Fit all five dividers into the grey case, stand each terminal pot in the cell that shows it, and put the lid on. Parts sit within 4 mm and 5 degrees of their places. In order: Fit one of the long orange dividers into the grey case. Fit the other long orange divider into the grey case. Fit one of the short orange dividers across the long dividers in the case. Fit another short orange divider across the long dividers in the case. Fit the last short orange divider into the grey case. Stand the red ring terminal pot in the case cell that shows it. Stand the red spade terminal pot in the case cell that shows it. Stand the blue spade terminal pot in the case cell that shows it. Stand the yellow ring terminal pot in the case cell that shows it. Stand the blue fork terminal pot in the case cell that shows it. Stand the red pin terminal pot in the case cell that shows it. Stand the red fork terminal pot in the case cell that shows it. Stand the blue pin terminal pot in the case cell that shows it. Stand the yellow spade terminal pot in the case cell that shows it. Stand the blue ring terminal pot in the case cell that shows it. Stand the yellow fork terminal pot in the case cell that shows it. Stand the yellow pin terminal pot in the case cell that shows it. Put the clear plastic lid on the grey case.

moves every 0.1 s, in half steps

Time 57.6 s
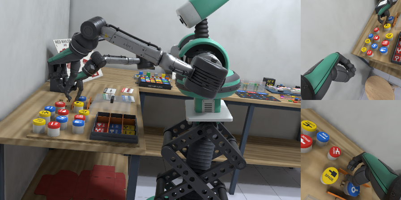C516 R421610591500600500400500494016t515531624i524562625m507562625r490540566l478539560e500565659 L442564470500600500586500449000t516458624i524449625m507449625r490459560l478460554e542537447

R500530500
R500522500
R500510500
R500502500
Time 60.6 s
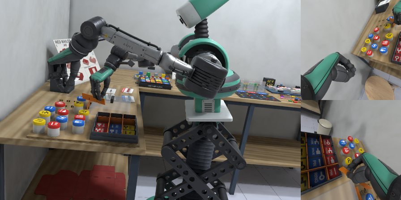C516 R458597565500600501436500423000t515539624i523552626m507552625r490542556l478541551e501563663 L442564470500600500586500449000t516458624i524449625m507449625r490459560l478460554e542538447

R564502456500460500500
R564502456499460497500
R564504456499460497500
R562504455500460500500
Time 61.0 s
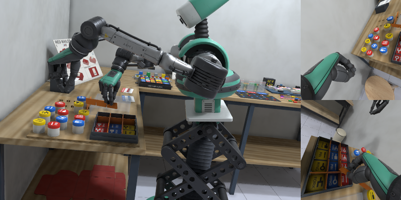C516 R471598555500600500461500408000t515539624i523552626m506552625r490543556l478541551e500564659 L442564470500600500586500449000t516458624i524449625m507449625r490459560l478460554e542538447

R562506455500460500500e490500472
R564506456500460500500
R561508456500462500500
R556514460498466499500
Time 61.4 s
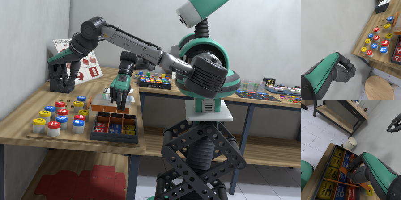C516 R484599546499600501489501401000t515539624i523552626m506552625r490543556l478541551e498565652 L442564470500600500586500449000t516458624i524449625m507449625r490459560l478460554e542537447

R544514469498472499500
R528512482500480500500
R514510490500488500500
R508508495
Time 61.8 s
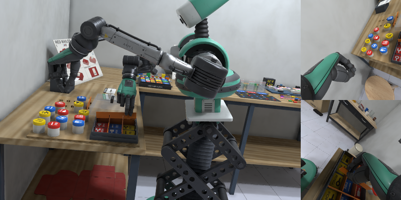C516 R491602541499600500505500400000t515539624i523552626m506552625r490543556l478541551e497567648 L442564470500600500586500449000t516458624i524449625m507449625r490459560l478460554e542537447

hold
R502500501500500500500
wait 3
Rt501514495l500501500
hold
hold
R500500500496498502500
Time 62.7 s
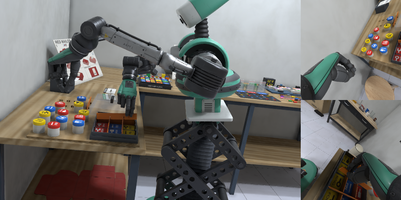C516 R491603541500600500505500400000t515539624i523552626m506552625r490543556l478542551e497567647 L442564470500600500586500449000t516458624i524449625m507449625r490459560l478460554e542537447

R502502501492498505500
R501504503490498505500
R501504503490496505500
R502504501490496505500
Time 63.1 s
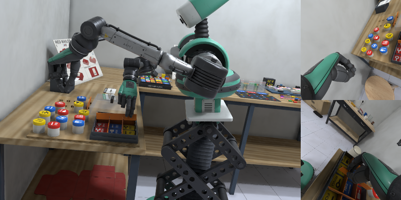C516 R491603541496600494507494400000t515539624i523552626m506552625r490543556l478542551e499569650 L442564470500600500586500449000t516458624i524449625m507449625r490459560l478460554e542537447

R502504501490496505500
R502506501492498505500t500513496
R499508502495498504500
R500508500496498502500
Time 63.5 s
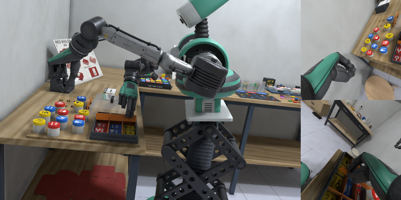C516 R491605541493599488510489401000t514539624i523552625m506552625r490543556l478542551e501571653 L442564470500600500586500449000t516458624i524449625m507449625r490459560l478460554e542537447

hold
hold
R500500500
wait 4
R502500501501502498500
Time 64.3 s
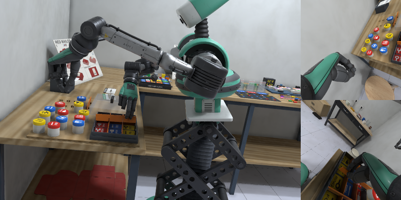C516 R491605541493599487510488401000t514539624i523552625m506552625r490543556l478542551e501572653 L442564470500600500586500449000t516458624i524449625m507449625r490459560l478460554e542537447

hold
R502502501
R500504500
R500504500501502498500
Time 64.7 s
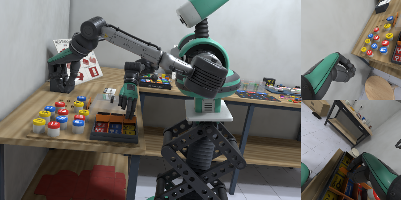C516 R491606541494599487509488401000t514539624i523552625m506552625r490543556l478542551e501572653 L442564470500600500586500449000t516458624i524449625m507449625r490459560l478460554e542537447

R500504500
R500504500501500498500
R498504499
R498502499
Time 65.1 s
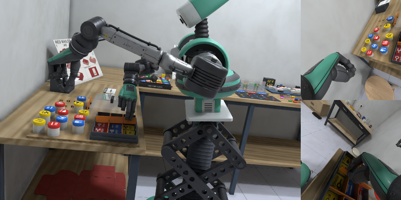C516 R491607541495599488509489401000t514539624i523552625m506552625r490543556l478542551e501572653 L442564470500600500586500449000t516458624i524449625m507449625r490459560l478460554e542537447

R500504500
R502506501499500502500
R502508501500500504500
R502508501498500506500
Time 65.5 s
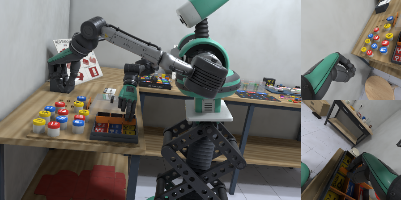C516 R491608541494599488509488401000t514539624i523552626m506552625r490543556l478542551e502573653 L442564470500600500586500449000t516458624i524449625m507449625r490459560l478460554e542537447

R502508501
hold
hold
hold
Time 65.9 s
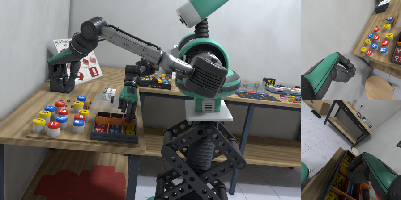C516 R491609541492599487509488401000t514539624i523552626m506552625r490543556l478542551e502573654 L442564470500600500586500449000t516458624i524449625m507449625r490459560l478460554e542537447

Rt501514495i499494498
Lm499501500
hold
hold
R500502500t502515495i498492497m500493497 Lm500502499
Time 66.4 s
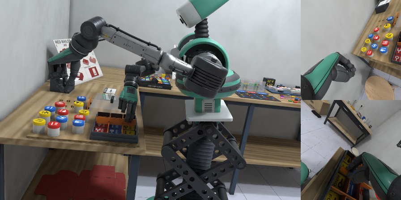C516 R491609541492599487509488401000t514539624i524552626m506552625r490543556l478542551e502573654 L442564470500600500586500449000t515458624i524449625m506449625r490459560l478460554e542537447

R500506500
R502510501
R502510501
R502510501
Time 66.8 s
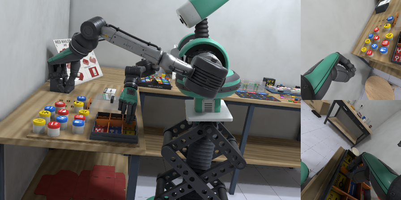C516 R492611541492599487509488401000t515539624i524552626m507552626r490543556l478542551e502574654 L442564470500600500586500449000t515458624i524449625m506450625r490459560l478460554e542537447

R500512500
R500512500
R502510501
R502508501
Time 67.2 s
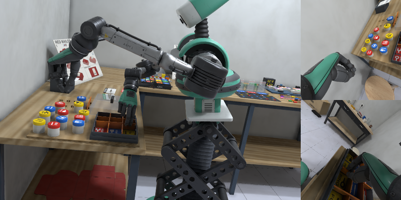C516 R492613541492599487509488401000t515539624i524552626m507553626r490543556l478542551e503575654 L442564470500600500586500449000t515458624i524449625m506450625r490459560l478460554e542537447

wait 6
Rt501507497i499496498m499496498
Rt500499500i500499500m500499500
Ri500501500m500501500
Rt500499500i500502500m500502500
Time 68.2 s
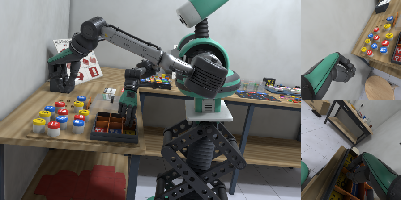C516 R492614541492599487509488401001t515538624i524554626m507554626r490543556l478542551e503575654 L442564470500600500586500449000t515458624i524449625m506450625r490459560l478460554e542537447

Rt500498500i500502500m500502500
Rt500497500i500503500m500503500
Rt500493500i500508499m500508499r500498504l501498502
Rt500495500l500499502
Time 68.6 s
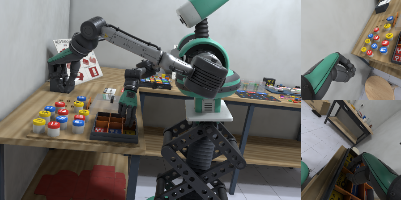C516 R492614541492599487509488401011t515533624i524559625m507560625r490542558l478541552e503575654 L442564470500600500586500449000t515458624i524449625m506450625r490459560l478460554e542537447

Rm499505500r500498507l500499504
Ri500502500l500499503
R500490500l501498504
R500472500r500500502l501499503
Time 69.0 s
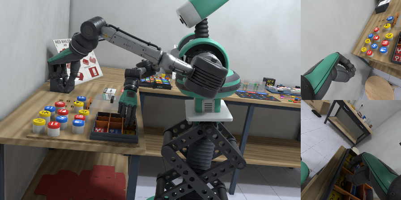C516 R492613541492599487509488401016t515531624i524563625m506563626r490541563l478539556e503575654 L442564470500600500586500449000t515458624i524449625m506450625r490459560l478460554e542537447

R498458503500502500500r500500502l501499504
R495456508501506498500l500500502
R483466522501516498500r500500502l500500502
R469476544501526498500
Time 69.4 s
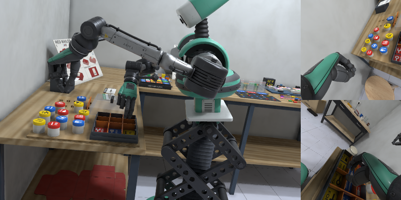C516 R489605544492599488501488401016t515531624i524563625m506563626r490541566l478539559e502572655 L442564470500600500586500449000t515458624i524449625m506450625r490459560l478460554e542537447

R459484560502534497500
R453490565502538497500
R453494565502538497500
R452494567504538498500
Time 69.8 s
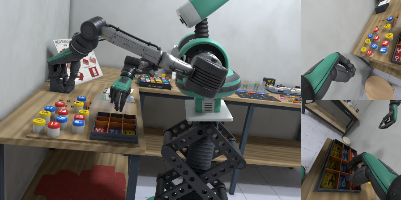C516 R479603558491599492474490404016t515531624i524563625m506563626r490541566l478539560e507570666 L442564470500600500586500449000t515458624i524449625m506450625r490459560l478460554e542537447

R452496567504538498500
R452496567502538497500
R455498566502538497500
R452498567502538497500
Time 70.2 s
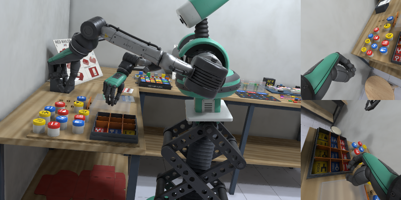C516 R470602572492600496448493415016t515531624i524563625m506563626r490541566l478539560e512569674 L442564470500600500586500449000t515458624i524449625m506450625r490459560l478460554e542537447

R452498567502538497500e519486529
R452500567502538497500e518486528
R452500567501538498500e518488524
R452500567501538498500
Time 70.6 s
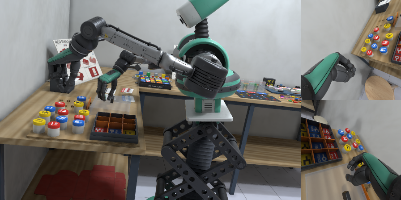C516 R460602587494600499427495432016t515531624i524563625m506563626r490541566l478539560e516566680 L442564470500600500586500449000t515458624i524449625m506450625r490459560l478460554e542537447

R452500567499538497500
R452502567500538496500
R452502567500538496500
R452502567500538496500
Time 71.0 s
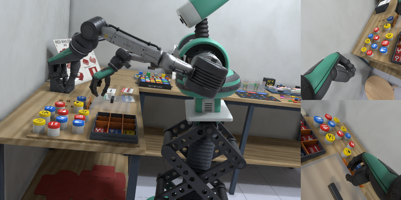C516 R450603601497600500411497455016t515531624i524563625m506563626r490541566l478539560e519565683 L442564470500600500586500449000t515458624i524449625m506450625r490459560l478460554e542537447

R453506565499538497500
R452506567499538497500
R456506565499536497500
R459508560499534497500
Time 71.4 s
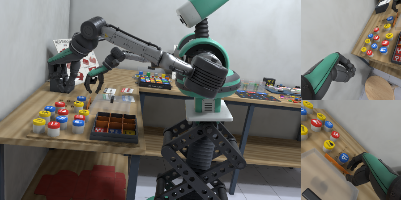C516 R440604614499600500402499480016t515531624i524563625m506563626r490541566l478539560e520565684 L442564470500600500586500449000t515458624i524449625m506450625r490459560l478460554e542537447

R468512546501528498500
R479510529500518500500
R489508514500510500500
R495504508500506500500e499494502
